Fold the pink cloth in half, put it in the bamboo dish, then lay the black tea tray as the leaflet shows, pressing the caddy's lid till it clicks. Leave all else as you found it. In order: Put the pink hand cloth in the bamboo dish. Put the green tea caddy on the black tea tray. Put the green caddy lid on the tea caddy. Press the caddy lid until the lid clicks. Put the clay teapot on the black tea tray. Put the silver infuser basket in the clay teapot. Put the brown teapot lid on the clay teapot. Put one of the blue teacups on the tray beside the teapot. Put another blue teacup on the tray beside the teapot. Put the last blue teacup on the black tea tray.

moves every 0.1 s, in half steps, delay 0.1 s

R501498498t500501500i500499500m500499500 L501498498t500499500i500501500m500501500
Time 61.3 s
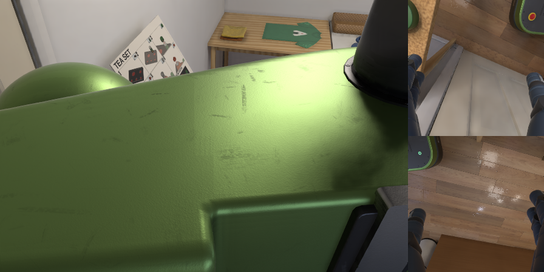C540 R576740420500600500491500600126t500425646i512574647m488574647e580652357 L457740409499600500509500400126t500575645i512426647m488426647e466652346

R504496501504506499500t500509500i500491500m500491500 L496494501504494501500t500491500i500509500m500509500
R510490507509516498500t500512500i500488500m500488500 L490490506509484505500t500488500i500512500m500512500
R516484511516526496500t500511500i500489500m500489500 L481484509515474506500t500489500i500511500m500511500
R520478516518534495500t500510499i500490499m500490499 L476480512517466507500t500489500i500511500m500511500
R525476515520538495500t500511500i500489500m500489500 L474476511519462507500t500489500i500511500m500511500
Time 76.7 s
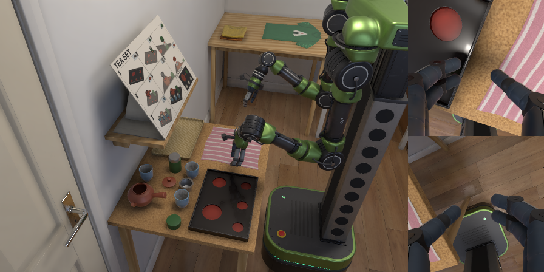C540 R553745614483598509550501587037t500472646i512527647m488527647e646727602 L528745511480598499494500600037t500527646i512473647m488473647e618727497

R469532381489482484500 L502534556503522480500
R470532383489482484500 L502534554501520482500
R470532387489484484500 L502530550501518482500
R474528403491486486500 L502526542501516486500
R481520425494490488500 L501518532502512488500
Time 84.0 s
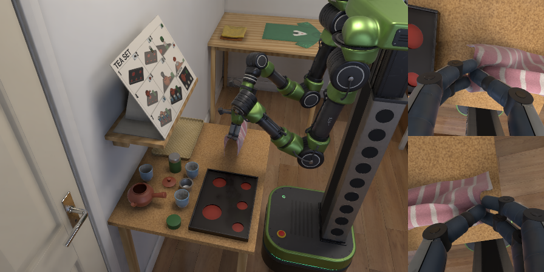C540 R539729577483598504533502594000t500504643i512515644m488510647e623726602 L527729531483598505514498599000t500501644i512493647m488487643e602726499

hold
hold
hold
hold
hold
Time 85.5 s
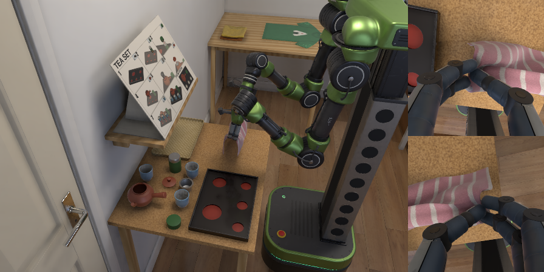C540 R539729577483598504533502594000t500504643i512515644m488510647e623726602 L527729531483598505514498599000t500501644i512493647m488487643e602726499

R458532512502510506500 L458534510500488508500
R437548518504514510500 L439550514500486512500
R425556519506514512500 L429558517501484514500
R419560521509512516500 L423562517501488518500
R419562521509508520500 L421564517501492522500
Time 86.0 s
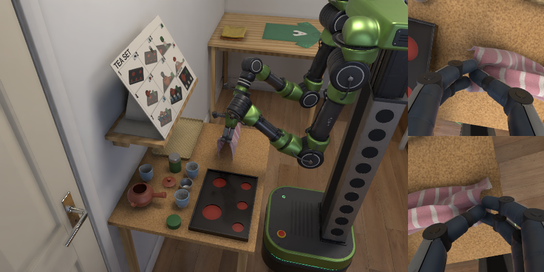C540 R530735579479598507539502592000t500504643i512515644m488510647e622725602 L518736533478597504507498600000t500501644i512493647m488487643e602726499

R419564521509504522500 L421564517501496524500
R419564521511502522500 L419562519501498524500
R415556523511502522500 L415554519501500524500
R411546525511500522500 L409542521499500524500
R405532526509500522500 L403528522499500524500
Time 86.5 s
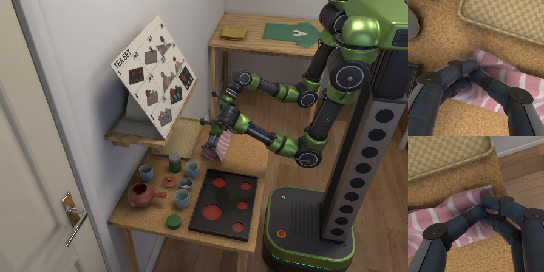C540 R512748583466593514542502591000t500504643i512515644m488510647e619725602 L500748537463593504504497600000t500501644i512493647m488487643e599726500

R401522526509500520500 L401518522499500522500
R399514528509500520500 L401512522501500522500
R401512528511500520500 L401510522501498522500
R405512528509500518500 L405510522501498520500
R409514525507500516500 L409512519501500516500
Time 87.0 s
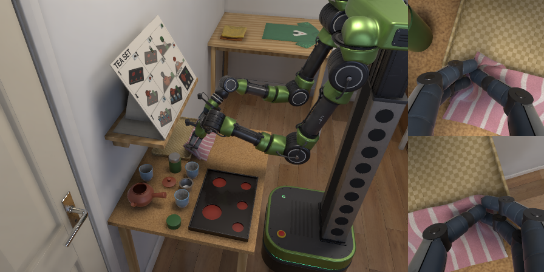C540 R490753588454587520542502591000t500504642i512515644m488510647e608722602 L479753542450586504504498600000t500501644i512493647m488487643e589723503

R417516523 L417516517500500512500
R425520523504500508500 L425520515
R435522520 L435522514
R441524520 L440522512
R447522518 L446522512
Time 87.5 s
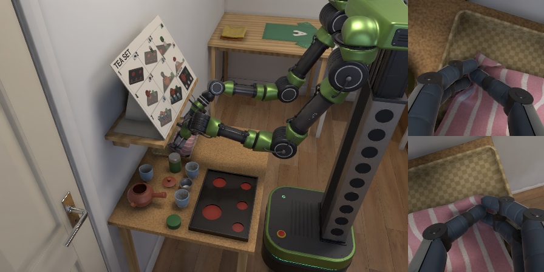C540 R471757593448582522542502591000t500504642i512515644m488510647e593715602 L460757547443582504504498600000t500501644i512493647m488487643e574717507

R453520516 L452520510
R468514511 L468514505
hold
hold
hold
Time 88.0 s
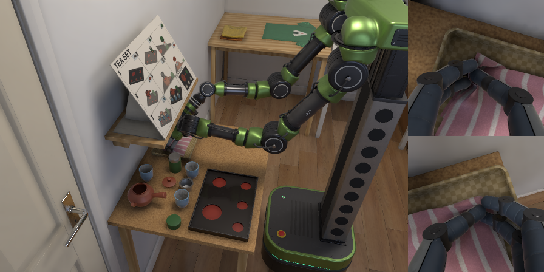C540 R463759594447582523542502591000t500504642i512515644m488510647e587712602 L452760549443582504504498600000t500501644i512493647m488487643e568714508

hold
hold
Rt500516489i500490496m500480490 L500498498t500482489i500520490m500506498
R504500504t500500497i500496499m500492495 L500496498t500506499i500497498m500491502
R504498504t500480502i500504502m500506499 L500494498t500530503i500473500m500475503
R502498504t500479503i500507503m500512500 Lt500543502i500466500m500470503
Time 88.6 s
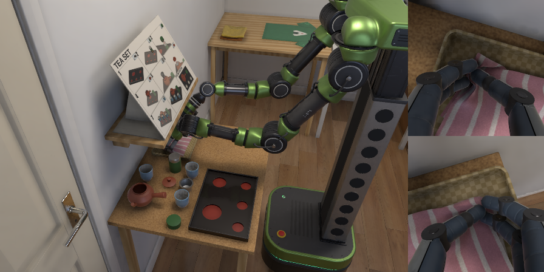C540 R463759595447582523542502591000t500502642i512515644m488510646e587712602 L452759549443582504504498600000t500503643i512492647m488483644e567714508

R502496502t500473504i500508503m500514501 L502494500t500540501i500468500m500475501
R506490500t500485502i500505501m500509501 L506490500t500523499i500479499m500487500
R520478495t500493501 L520480499t500509499i500490499m500493500
R538464493500502500500 L540468496t500502500
R564456506500504498500t500501500 L570460491498496500500m500498500
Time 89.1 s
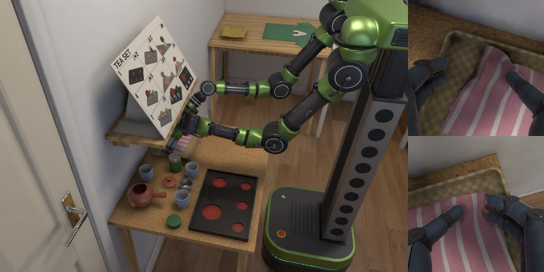C540 R466756594447582523542502591029t500476646i512522647m488522647e589713602 L454756548443582504504498600074t500546645i512456647m488455647e570715508

R585450523500508498500 L591458485498494498500m500500499
R604458544500510498500 L605454472498490496500m500501500
R612464560500512498500i500499500 L602448458500488494500
R617472570500512496500 L570440433500488492500
R617472572500514496500 L529434413498486492500
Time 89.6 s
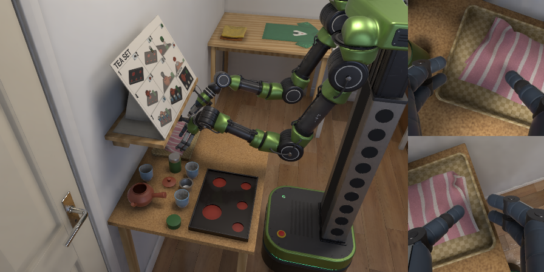C540 R484748602449582526547502588028t500477646i512522647m488522647e603720604 L472747543444583501498498600074t500546645i512455647m488455647e584722505

R619474574500514496500 L486448394498486492500
R619474572498514496500 L458468388498486492500
R619474572500514496500 L452488398500488492500
R619474572500514496500 L457500418
R619474572500514498500 L474502449500494496500
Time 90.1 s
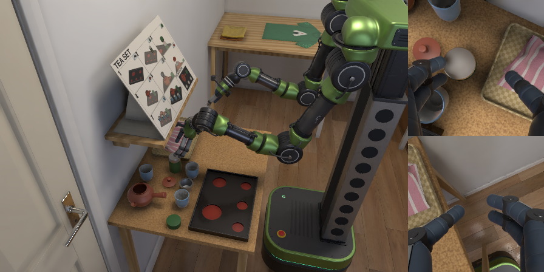C540 R509743617454584529555501583028t500477646i512522646m488522647e623726606 L468740521450586495489499599074t500546645i512455647m488455647e580721500

R619474574500514498500 L487500474
R619474574500514496500 L498498492498498500500
R619474574500514496500
R619474572500514496500
R619474572498514496500
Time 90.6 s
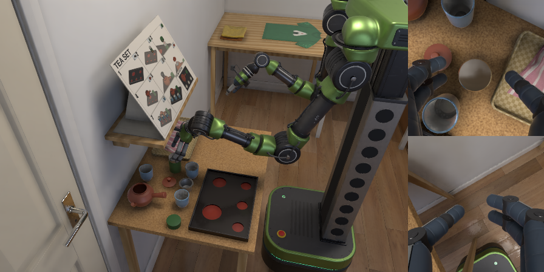C540 R534737632458585533563501577028t500477646i512522646m488522647e641727604 L466740517451587494487500599074t500546645i512455647m488455647e577719499

R619474572500514496500
R619474572500514496500
R619474572500514496500
R617474570500514496500
R600478560500512496500
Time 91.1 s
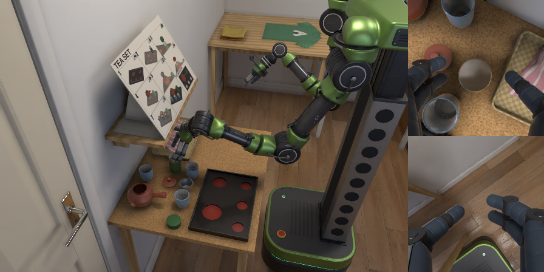C540 R562731649464586536571501570028t500477646i512522646m488522647e652725593 L466740517450587494487500599074t500546645i512455647m488455647e577719499

R578484547500510498500
R549490530500506498500
hold
hold
hold
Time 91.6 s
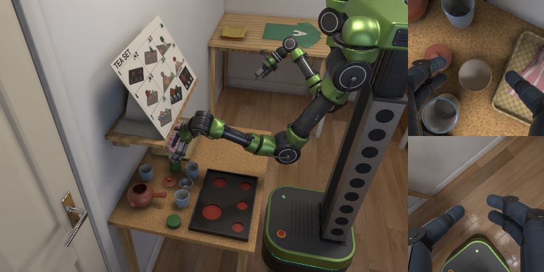C540 R572729655466587537574500567028t500477646i512522646m488522647e651725589 L466740517450587494487500599074t500546645i512455647m488455647e577719499

hold
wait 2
L502518500t500496500i500504500m500504500
L504538500i500503500m500503500
L504552500t500497500
L504556500t500495500i500504500m500504500
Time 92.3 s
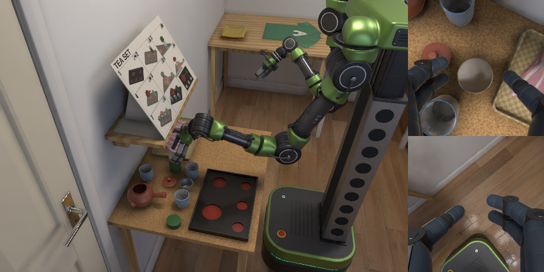C540 R572729655467587537574500567028t500477646i512522646m488522647e651725589 L466745517451587494487500599068t500543645i512458647m488458647e578720499

L502552500t500489499i500509499m500509499
L502546502t500499500i500501500m500501500
L502528502t500503500
L502514500
hold
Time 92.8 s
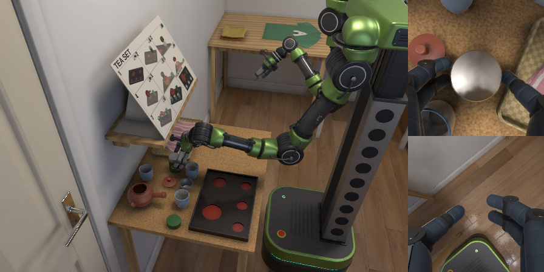C540 R572729655467587537574500567028t500477646i512522646m488522647e651725589 L466754517451587493487500599063t500540645i512461647m488461647e580721499

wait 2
Lt500496500i500504500m500504500
Lt500488500i500512500m500512500
Lt500488500
Lt500488500i500512500m500512500
Lt500497499i500502499m500503499
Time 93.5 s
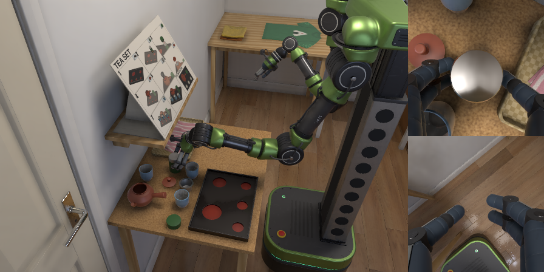C540 R572729655467587537574500567028t500477646i512522646m488522647e651725589 L466754517450587494487500599050t500534646i512467647m488467647e580721499

Lt500491497i500506498m500507498
Lt500484496i500511497m500512497
Lt500484496m500512497
L502494500t500483496i500513497m500514497
L502468500
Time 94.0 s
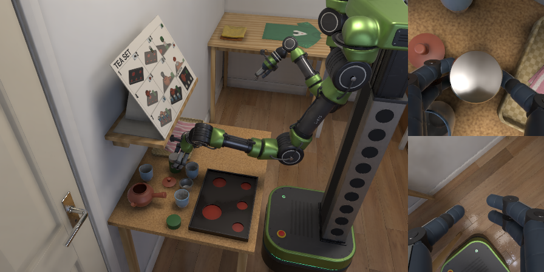C540 R572729655467587537574500567028t500477646i512522646m488522647e651725589 L466754517451587494487500599047t500532645i512468646m488468647e580721499

L506440498500502500500
L520416491500506500500
L543412480500510500500
L573432467500512500500
L598460454500510500500
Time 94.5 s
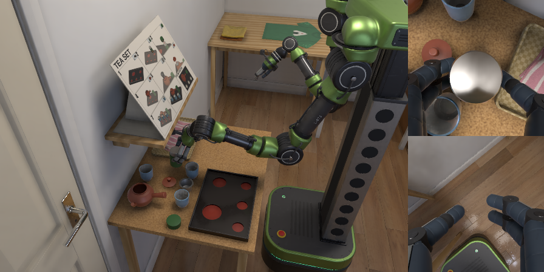C540 R572729655467587537574500567028t500477646i512522646m488522647e651725589 L468742515450587495490500600047t500532645i512469646m488468647e580721498

L614484448500510500500
L620494445500510500500
L622502445500510500500
L622510443500510498500
L618524445500510498500
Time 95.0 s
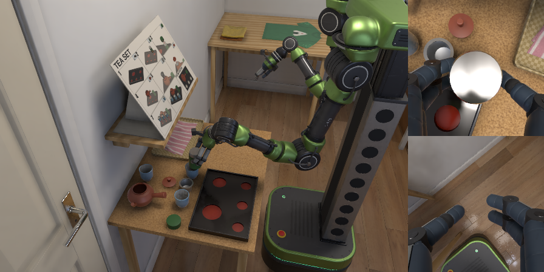C540 R572729655466587537574500567028t500477646i512522646m488522647e651725589 L491737505449586499498500600047t500532645i512469646m488468647e597725495

L610536450500510498500
L589548461500508498500
L563552474
L536538487500502500500
L516520493
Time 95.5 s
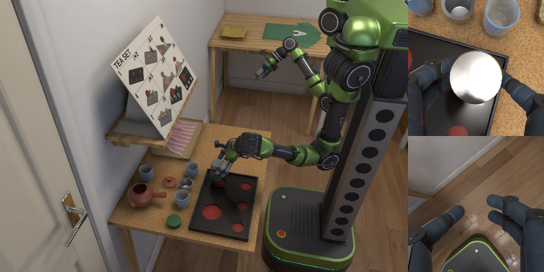C540 R572729655466587537574500567028t500477646i512522646m488522647e651725589 L512745495450587503504500600047t500532645i512469646m488468647e616727498

L506506498
hold
hold
hold
L502512500
L500522500
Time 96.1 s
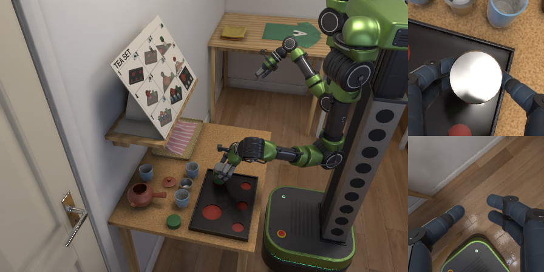C540 R572729655467587537574500567028t500477646i512522646m488522647e651725589 L513748494450586503505500600047t500532645i512469646m488468647e619727499

L502528500
L502522500
L502514500
hold
hold
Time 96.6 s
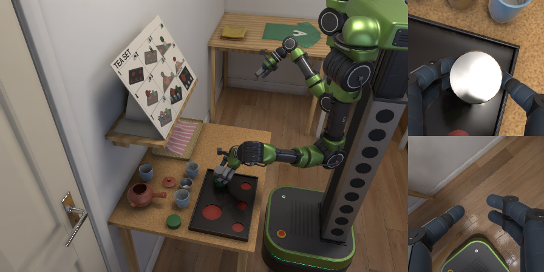C540 R572729655467587537574500567028t500477646i512522646m488522647e651725589 L513753494450586503505500600047t500532645i512469646m488468647e620727499

hold
Lt500492499i500506499m500507499
L502496500t500500501i500501500m500501500
L502494500t500502500i500498500m500498500
L502490500t500502500i500497500m500497500
L502470500t500503499i500496500m500496500
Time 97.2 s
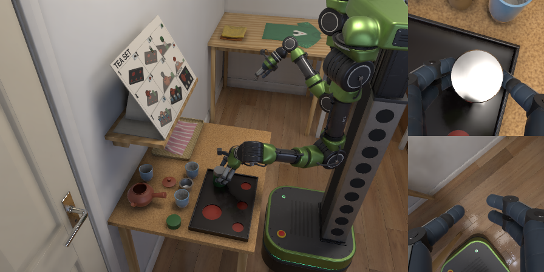C540 R572729655467587537574500567028t500477646i512522646m488522647e651725589 L513752494450587503505500600050t500534646i512468647m488467647e620727499

L498448496t500508500i500492500m500492500
L485432483500496496500t500513500i500487500m500488500
L469430465500490492500
L446450440500482488500
L427476419499476484500
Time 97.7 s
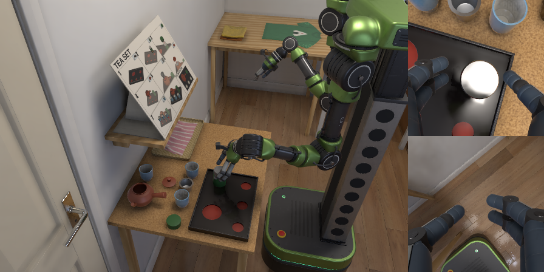C540 R572729655466587537574500567028t500477646i512522646m488522647e651725589 L511742492451587502503500600073t500546645i512456647m488456647e614727497

L414494405501474482500
L410498401501472482500
L408498399501470482500
L410498399503470482500
L410506401503470482500
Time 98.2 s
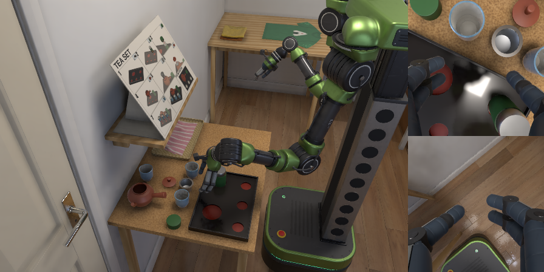C540 R572729655466587537574500567028t500477646i512522646m488522647e651725589 L491740471465593494481500598078t500548645i512453646m488453647e585722485

L412518403505470482500
L416538407505470482500
L423550413505472484500
L435554428503476486500
L452546446504480490500
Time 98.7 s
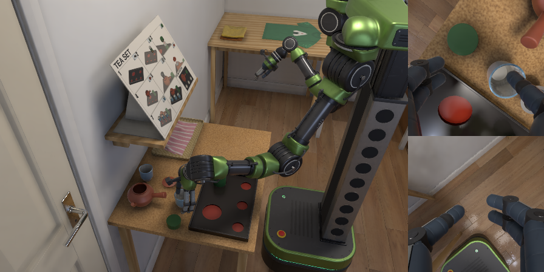C540 R572729655466587537574500567028t500477646i512522646m488522647e651725589 L475746452479597492463499593078t500548645i512453646m488453647e569713476

L473530469
hold
hold
hold
hold
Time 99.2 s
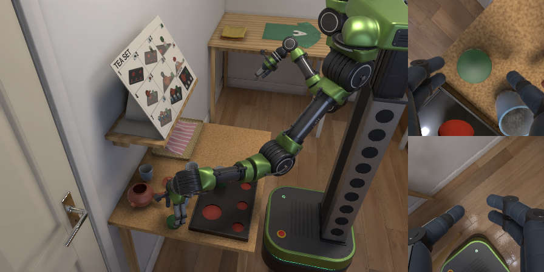C540 R572729655467587537574500567028t500477646i512522646m488522647e651725589 L468752445485599493455500589078t500548645i512453646m488453647e562707471

hold
hold
L500496502
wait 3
L502520502t500496500i500504500m500504500
L504540500t500493500i500505500m500505500
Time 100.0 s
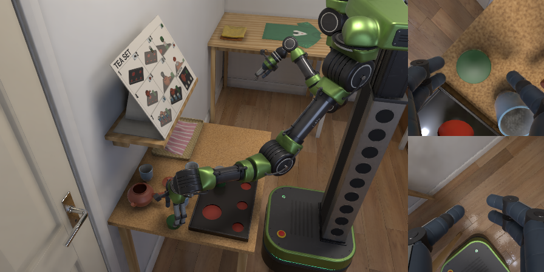C540 R572729655467587537574500567028t500477646i512522646m488522647e651725589 L468752445484598492455500589078t500548645i512453646m488453647e562707471

L504554500t500496500i500503500m500503500
L504550500t500492500i500507500m500506500
L502534502t500501500i500501500m500500499
Li500499500m500499500
Lm500498500
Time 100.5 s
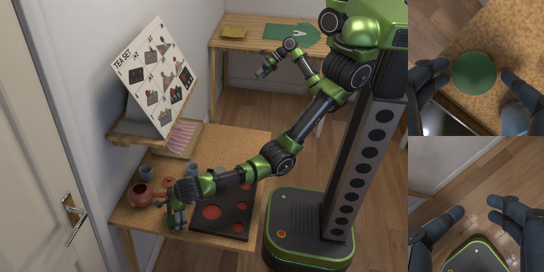C540 R572729655467587537574500567028t500477646i512522646m488522647e651725589 L468762445484598492455500589065t500541645i512459647m488459646e563708472

Li500498500
Lm500498500
hold
Lt500491500i500508500m500508500
Lt500488500i500512500m500512500
Lt500488500i500512500
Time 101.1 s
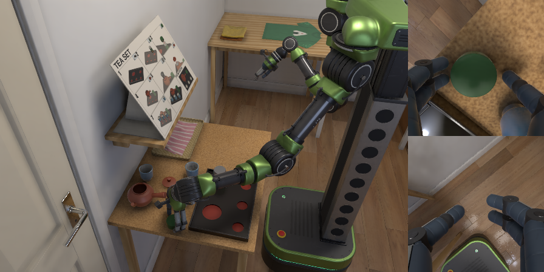C540 R572729655467587537574500567028t500477646i512522646m488522647e651725589 L468762445484598492455500589064t500540645i512460647m488459646e563708472

Lt500495500i500510500m500512500
Lt500496499i500504499m500502500
Lt500485497i500512498m500508499
Lt500475492i500519495m500515497
Lt500473491i500522494m500519496
L504486506t500474491i500526493m500521495
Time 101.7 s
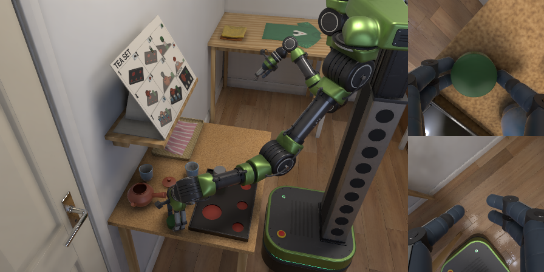C540 R572729655467587537574500567028t500477646i512522646m488522647e651725589 L468762445485598492455500589050t500532645i512465647m488465646e563708472

L510460512t500475492m500522495
L521428523
L536406539
L550400554
L558402564
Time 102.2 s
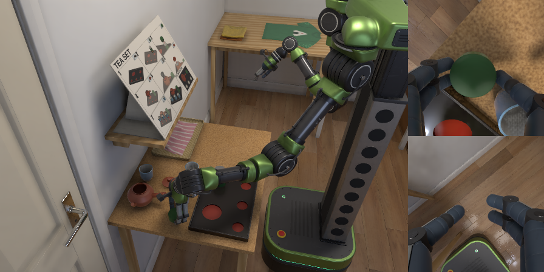C540 R572729655467587537574500567028t500477646i512522646m488522647e651725589 L471753448484598492455500589049t500531644i512465647m488465646e565710474

L567416576
L575438583
L584460593
L588480597
L590490601
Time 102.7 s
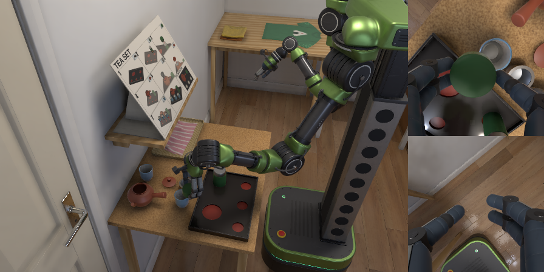C540 R572729655467587537574500567028t500477646i512522646m488522647e651725589 L485737464484598492454500589049t500531644i512465647m488465646e575717482

L590496601
L590496601
L590496599500500498500
L579502587
L563516568
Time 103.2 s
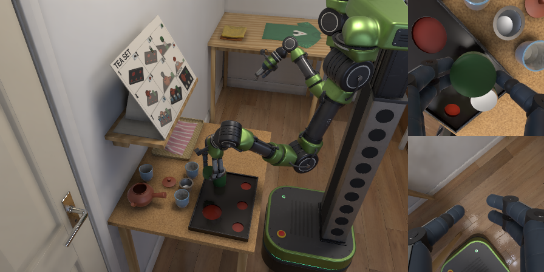C540 R572729655467587537574500567028t500477646i512522646m488522647e651725589 L504735485484598492454500589049t500531644i512465647m488465646e593724492

L542522544
hold
hold
hold
hold
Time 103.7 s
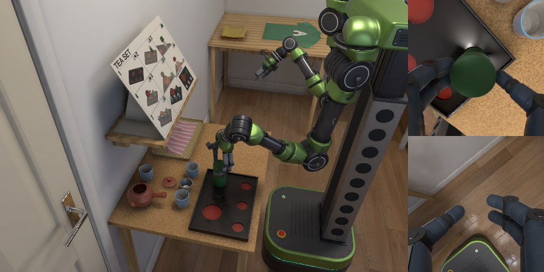C540 R572729655467587537574500567028t500477646i512522646m488522647e651725589 L512738495484598492454500589049t500531644i512465647m488465646e603726495

L504510502
L504520502
L504526504
L502526502
L502524500
